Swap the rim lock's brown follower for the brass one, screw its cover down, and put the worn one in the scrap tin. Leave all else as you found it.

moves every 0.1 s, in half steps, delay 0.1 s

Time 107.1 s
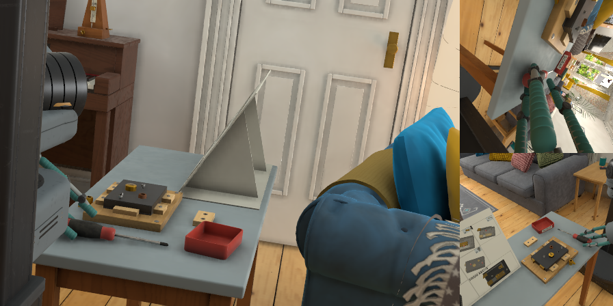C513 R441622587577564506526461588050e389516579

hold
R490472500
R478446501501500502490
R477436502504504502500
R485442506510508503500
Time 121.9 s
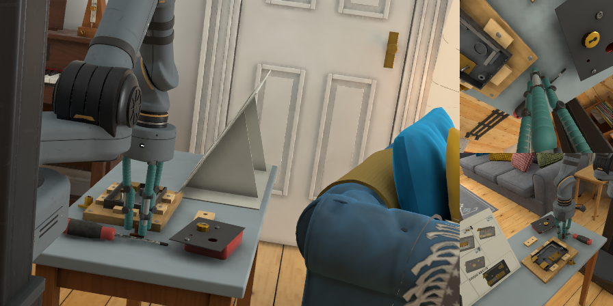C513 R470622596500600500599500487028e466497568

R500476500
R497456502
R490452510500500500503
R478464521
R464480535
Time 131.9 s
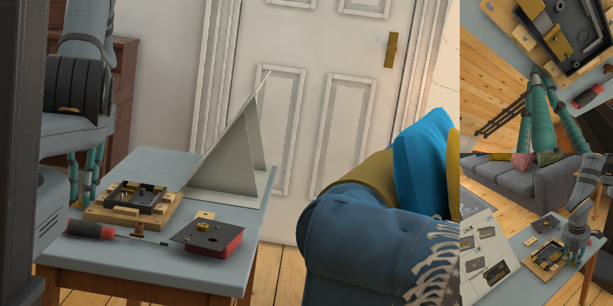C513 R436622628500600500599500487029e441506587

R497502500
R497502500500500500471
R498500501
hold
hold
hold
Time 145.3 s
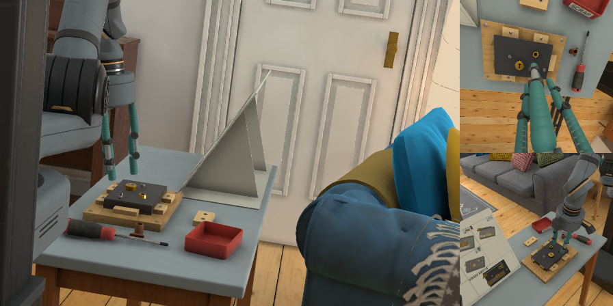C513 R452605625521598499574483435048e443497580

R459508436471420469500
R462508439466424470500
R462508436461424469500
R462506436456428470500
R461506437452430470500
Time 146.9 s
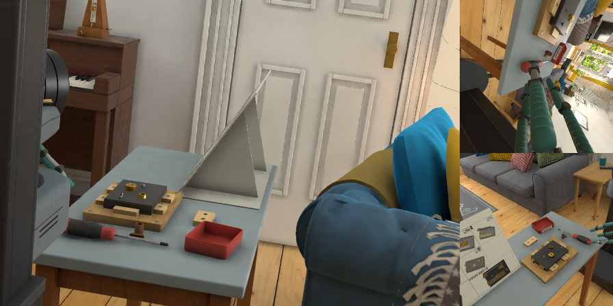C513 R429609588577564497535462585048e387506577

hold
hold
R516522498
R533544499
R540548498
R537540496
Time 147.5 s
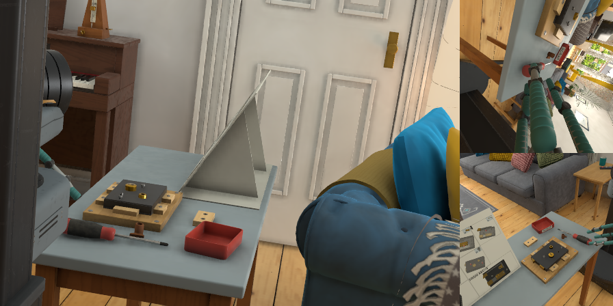C513 R434616587577564497535461585048e387510579

R530532498
R523524498500500503460
R511512502500500503460
R503502500500500500460
R500500500500500500460
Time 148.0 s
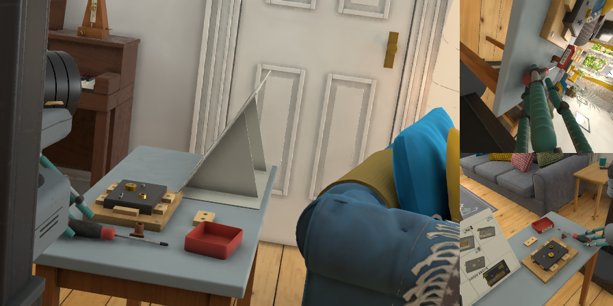C513 R440622587577564497536462585039e390516583

R500500500500500500490
R500500500501500502490
R500500500500500500490
R500500500500500500500
hold
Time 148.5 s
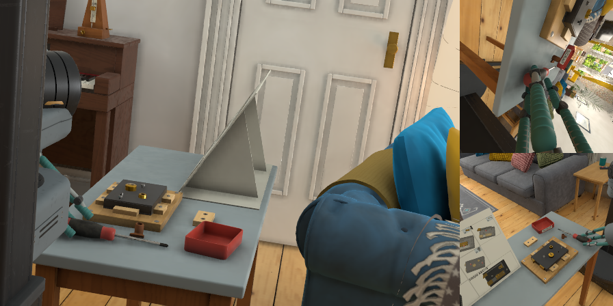C513 R440622587577564497536462585037e390516583

hold
R506470501501500519500
R514440500502500540500e618378446
R530424494503502552500e670364414
R537420493501502553500e687382390
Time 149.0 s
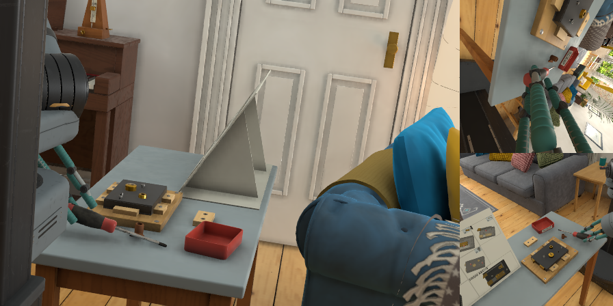C513 R442614587562579498542469585037e402503577

R542422497500502556500e684412380
R549430497500502556500e661442381
R554434496499502554500e636466391
R550426499502500548500
R543412502503500539500
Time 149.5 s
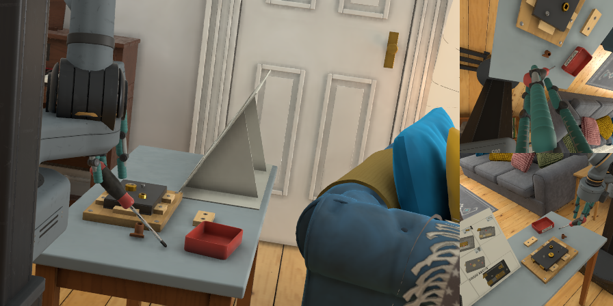C513 R455593586515599499553493584037e448481546

R523412505502500523500
R502424513500500510500
R482446530
R467472547499502498500
R455492571499504498500
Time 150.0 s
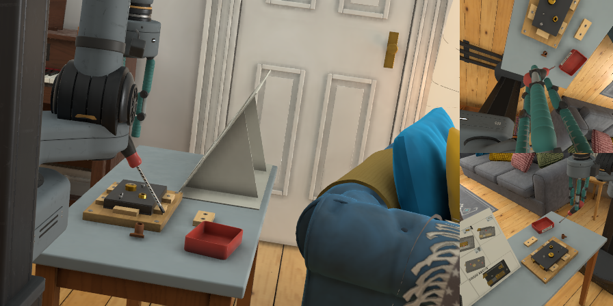C513 R457574590500600500554500584037e457479534

R440502592500504500500
R432508602500504500500
R429508607502504499500
R429506607504504499500
R430506606504504499500
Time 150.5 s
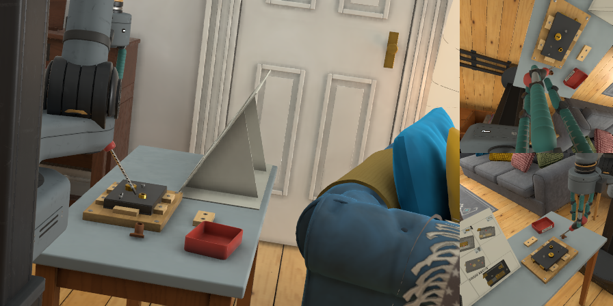C513 R440574616500600498557501582037e447484558

R437506598503504500500
R445506585503504500500
R461506562
R473502541
R485498523503502500500
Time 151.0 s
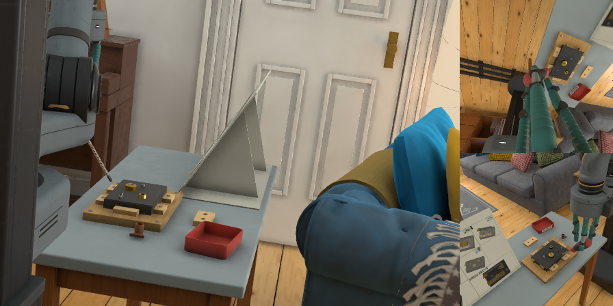C513 R425576638500600499560501580037e435496580

R494500509
R501500502
hold
hold
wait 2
R509524499
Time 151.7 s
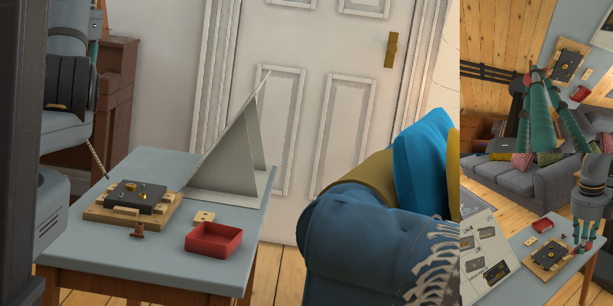C513 R424576640500600500561500579037e434497582

R518548497
R518550497
R513534498
R515508497
R527486496
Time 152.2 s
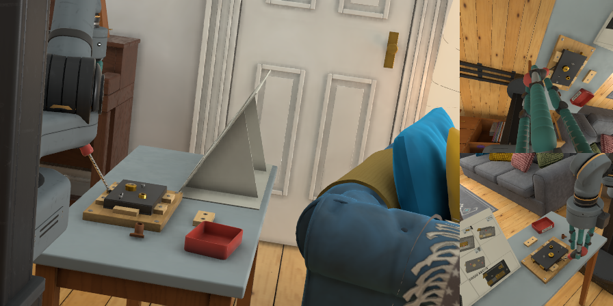C513 R427586640499600500561500580037e436499582

R541478496
R550476494
R551478493
R553482492
R553486492
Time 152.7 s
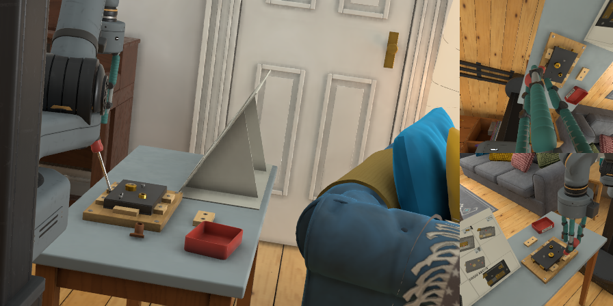C513 R437580638499600501560500580037e442497580

R550492491
R546496492
R541500493
R531504495
R524506495
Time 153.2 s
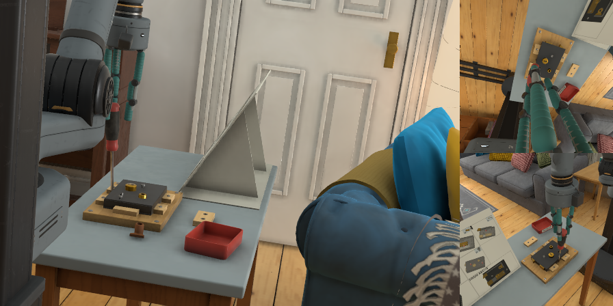C513 R449577637499600501561500580037e448496577

R519508496
R515510497
hold
R504510499
hold
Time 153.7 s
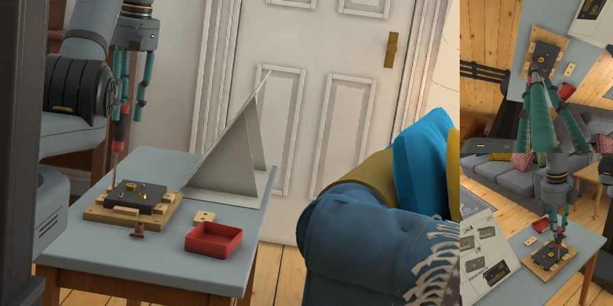C513 R453577636499600501561500579037e451496577

hold
R502506499
R502502499
R502500499
R500500497499500498510
R499500498499500498504
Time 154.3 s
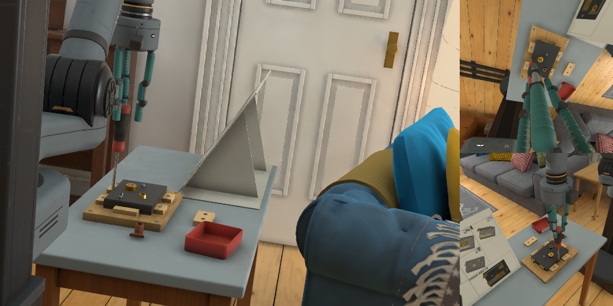C513 R454577636499600501561500579037e451496577

hold
R494502502
R491502501
R493500500
R497502500500500500491
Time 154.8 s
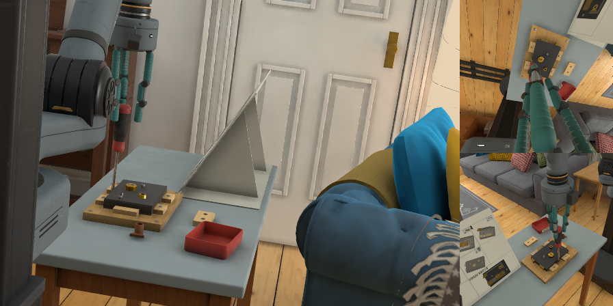C513 R453577636500600500561500579041e450496577

R500510500
R498518501
R496522501
R496522501
R496516501
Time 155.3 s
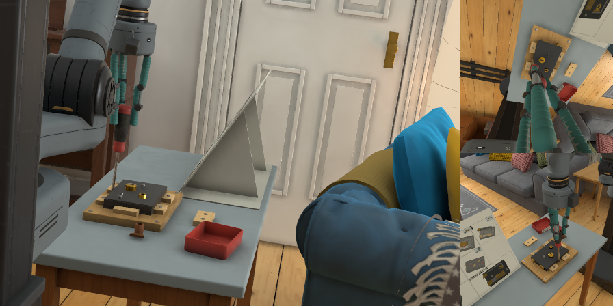C513 R452580636500600500561500579033e449496578

R496512501
hold
R498504501
hold
hold
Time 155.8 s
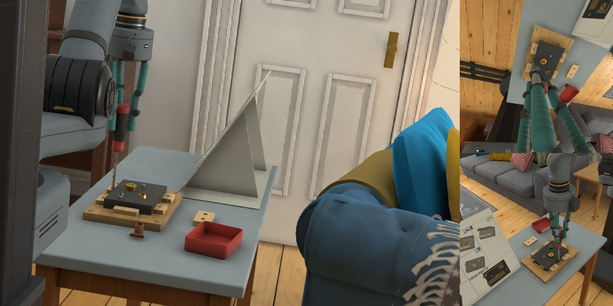C513 R451583636500600500561500579032e449497578

R500508500
R500516500
R497522500
R497526500
R498526501
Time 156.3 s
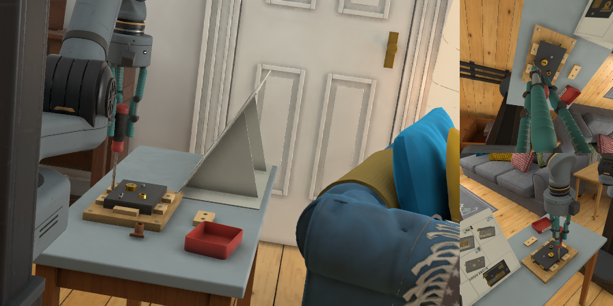C513 R451586636500600500561500579032e449497579

R497524500
R496520501
R496514501
R498508501
R500504500500500500468
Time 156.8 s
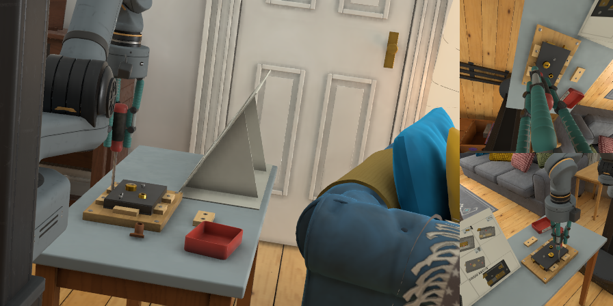C513 R450592636500600500561500579032e449499580

hold
hold
hold
hold
hold
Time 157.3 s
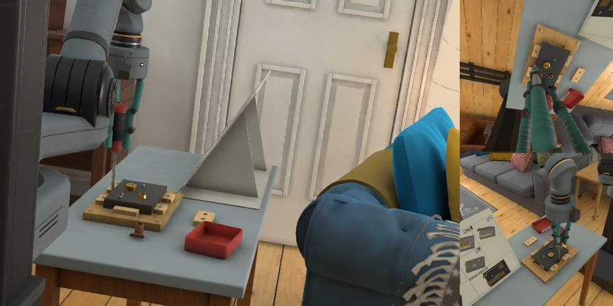C513 R450592636500600500561500579029e449499580

hold
hold
R498474501
R496450501500498500500
R498444501500496500500
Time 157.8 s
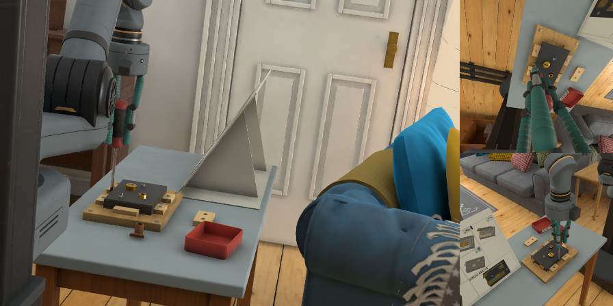C513 R450588636500600500561500580029e449498580

R500454503500490500500
R510474507500476500500
R521492512500458500500
R534500517500436500500
R543502523500420500500
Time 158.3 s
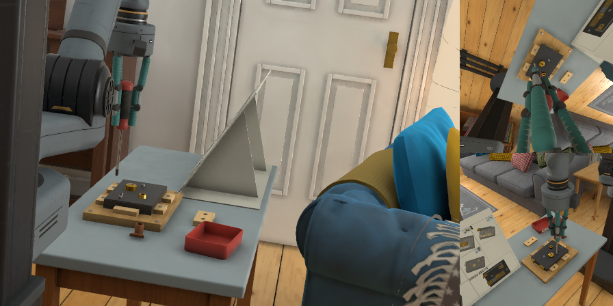C513 R452580638500600500539500592029e449497579

R542502522500420500500
R535502519500430500500
R525502514502446499500
R518502512502458499500
R512504506502462499500
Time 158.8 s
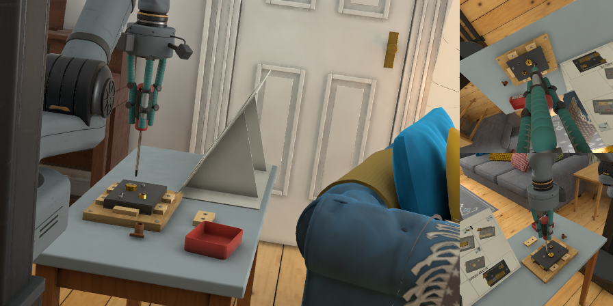C513 R462581643500600500476500597029e454504585

R504508502500462500500
R500510500500468500500
R500508500500474500500
R500504500500486500500
hold
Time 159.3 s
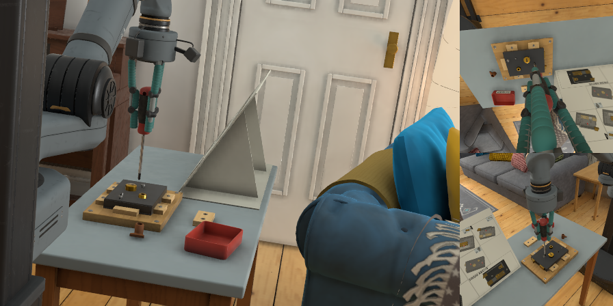C513 R463583644500600500449500586029e455505585

hold
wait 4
R510506497500488500500
R520512493500476500500
R515512494501482502500
R504510499
